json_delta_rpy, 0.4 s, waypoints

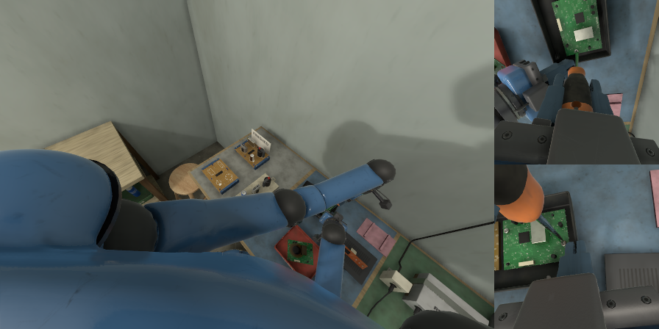R 445 -290 845, 62 -27 -73, -40 -92 0, 2. L 475 -284 970, 0 0 -100, 68 -74 0, 33. Base. Camera 98 21 1622, 54 17 -83, 30 -95 0

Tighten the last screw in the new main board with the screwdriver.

{"right": {"position": {"x": -0.3, "y": 0.1, "z": 0.1}, "rotation": {"roll": -0.1, "pitch": 0.8, "yaw": 0.3}, "grip": 0.00}, "left": {"position": {"x": 2.1, "y": -0.5, "z": -4.3}, "rotation": {"roll": 0.0, "pitch": -0.1, "yaw": 40.7}, "grip": 0.24}, "base": {"forward": -0.2, "left": -0.1, "turn_left": 0.0}}
